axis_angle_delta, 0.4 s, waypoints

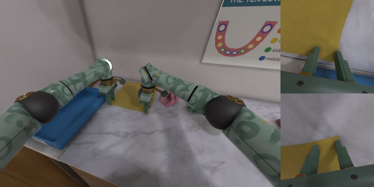R 647 -19 17, 0 0 -100, -96 28 0, 33. L 703 194 19, 0 0 -100, -96 27 0, 32. Base. Head 2 36. Camera 234 3 418, 81 3 -59, 4 -100 0

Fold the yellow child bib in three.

right position: 0.0 0.0 -0.6; gripper: 3.0
left position: 0.0 0.0 -0.6
base: 0.0 0.0 0.0
